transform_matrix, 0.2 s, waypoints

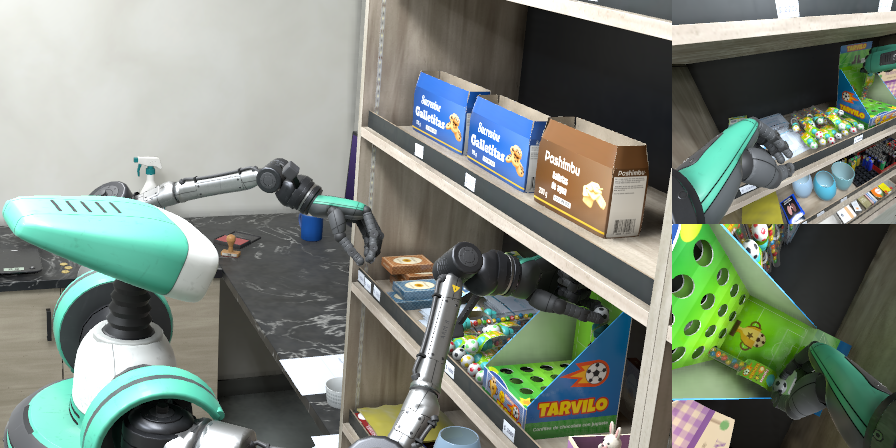R 659 -250 181, 69 -68 -26, 70 72 -2, 10, tips 15 29 124, 15 64 125, 7 45 63, -10 43 57, -22 42 52. L 472 197 124, 19 -55 -81, -95 10 -30, 5, tips 15 -37 125, 21 -57 125, 4 -57 125, -13 -57 122, -28 -60 109. Base. Camera -201 -1465 745, 33 89 -30, 94 -33 5
right matrix: -0.200 0.696 0.690 0.659 0.164 0.718 -0.676 -0.250 -0.966 -0.022 -0.258 0.181; gripper: 0.010; thumb: 0.015 0.029 0.124; index: 0.015 0.064 0.125; middle: 0.007 0.045 0.063; ring: -0.010 0.043 0.057; little: -0.022 0.042 0.052
left matrix: -0.245 -0.950 0.194 0.472 -0.827 0.101 -0.553 0.197 0.506 -0.296 -0.810 0.124; gripper: 0.005; thumb: 0.015 -0.037 0.125; index: 0.021 -0.057 0.125; middle: 0.004 -0.057 0.125; ring: -0.013 -0.057 0.122; little: -0.028 -0.060 0.109
base: 0.000 0.000 0.000

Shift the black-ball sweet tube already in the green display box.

right matrix: -0.207 0.694 0.689 0.662 0.165 0.719 -0.675 -0.251 -0.964 -0.026 -0.264 0.172; gripper: 0.000; thumb: 0.015 0.035 0.123; index: 0.016 0.058 0.124; ring: -0.010 0.042 0.056; little: -0.021 0.042 0.052
left matrix: -0.238 -0.952 0.191 0.472 -0.835 0.101 -0.541 0.197 0.496 -0.288 -0.819 0.124; thumb: 0.015 -0.037 0.124; little: -0.028 -0.059 0.109
